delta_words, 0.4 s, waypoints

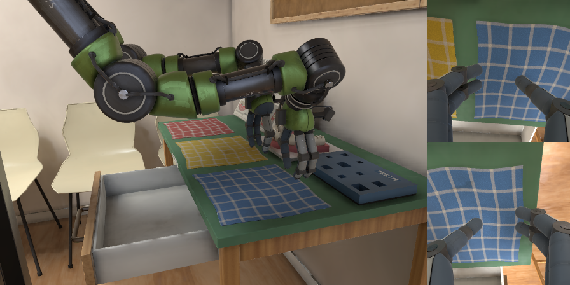R 169 279 688, 0 100 0, 29 0 -96, 44, tips 0 -31 146, 12 30 147, -12 30 146. L 117 280 863, 0 100 0, 29 0 -96, 44, tips 0 31 145, 12 -30 146, -12 -30 147. Base. Camera 1147, -1 30 95, 100 4 0

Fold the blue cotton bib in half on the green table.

R right 1 tipaway 0 open 1t500500500i500500500m500500500 L down 1 tipaway 0t500500500i500500500m500500500 B551500500
